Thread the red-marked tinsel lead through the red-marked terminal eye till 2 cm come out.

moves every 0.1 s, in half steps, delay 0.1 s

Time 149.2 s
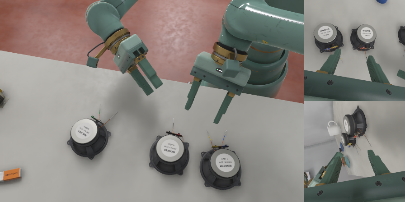C561 R500636335558541430468591527060e509610433 L526634315469579447413500550060e596566302

hold
hold
hold
hold
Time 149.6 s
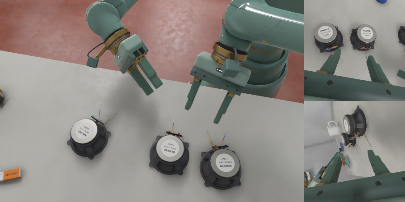C561 R500636335558541430468591527060e509610433 L526634315469579447413500550060e596566302

done
